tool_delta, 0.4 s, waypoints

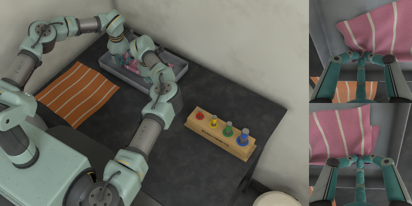R -65 1127 935, 11 98 19, 40 13 -91, 9, tips 0 -17 145, 14 8 143, 3 -3 144. L -201 1126 1039, 2 100 4, 99 -2 -13, 7, tips 0 17 144, 13 -4 144, -3 1 144. Base. Camera 1153, -4 81 58, 100 5 0

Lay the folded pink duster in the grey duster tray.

R498501501499499500523t500494501i505504503m475515503 L499499502501499500525t500506502i507493503m482487503 B500500500
